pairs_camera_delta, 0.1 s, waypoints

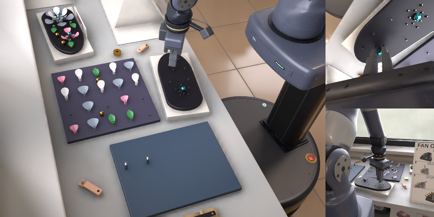R 30 -139 1086, -6 63 77, -18 76 -63, 11. Base. Camera 815, 7 -63 -77

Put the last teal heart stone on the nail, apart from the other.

position x=-2 y=+2 z=+3 rotation rx=-0.2 ry=-0.7 rz=-0.3 grip=-11 | base forward=+0 left=+1 turn_left=+0.0
